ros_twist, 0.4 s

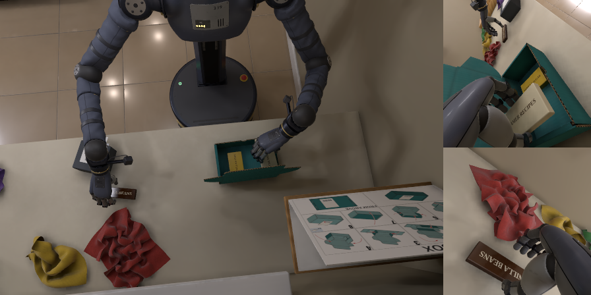R 626 -414 52, 4 -1 -100, 98 -18 4, 53, tips 15 13 124, 21 81 125, 4 81 125, -12 81 122, -27 83 109. L 542 162 112, 34 1 -94, -12 99 -3, 54, tips 14 -13 124, 21 -81 125, 4 -81 125, -13 -76 122, -27 -78 109. Base. Camera 801 -30 1279, -24 2 -97, 10 100 0

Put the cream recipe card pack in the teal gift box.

right_twist: {linear: {x: 0.000, y: 0.000, z: 0.000}, angular: {x: 0.00, y: 0.00, z: 0.00}}
right_gripper: {position: 0.053}
right_thumb: {thumb_x: 0.000, thumb_y: 0.000, thumb_z: 0.000}
right_index: {index_x: 0.000, index_y: 0.000, index_z: 0.000}
right_middle: {middle_x: 0.000, middle_y: 0.000, middle_z: 0.000}
right_ring: {ring_x: 0.000, ring_y: 0.000, ring_z: 0.000}
right_little: {little_x: 0.000, little_y: 0.000, little_z: 0.000}
left_twist: {linear: {x: 0.019, y: -0.056, z: -0.010}, angular: {x: -0.01, y: -0.01, z: -0.15}}
left_gripper: {position: 0.039}
left_thumb: {thumb_x: 0.000, thumb_y: 0.000, thumb_z: 0.000}
left_index: {index_x: 0.000, index_y: 0.000, index_z: 0.000}
left_middle: {middle_x: 0.000, middle_y: 0.000, middle_z: 0.000}
left_ring: {ring_x: 0.000, ring_y: 0.000, ring_z: 0.000}
left_little: {little_x: 0.000, little_y: 0.000, little_z: 0.000}
cmd_vel: {linear: {x: 0.000, y: 0.000}, angular: {z: 0.000}}
